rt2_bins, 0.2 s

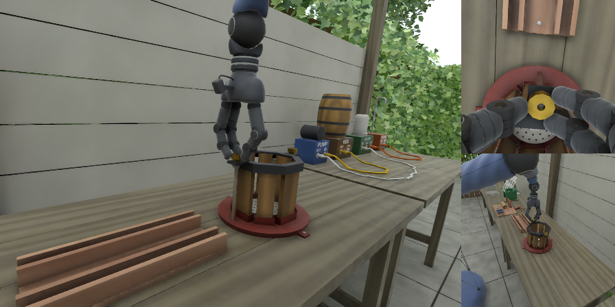R 545 -582 187, 0 0 -100, 85 -52 0, 19, tips 0 -21 176, 15 23 178, -15 17 178. Base. Camera 409 -43 297, 27 -94 -20, -96 -29 6

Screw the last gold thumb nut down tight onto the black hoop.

0 128 128 128 128 128 138 214 128 124 129 128 131 128 128 130 128 128 128 128
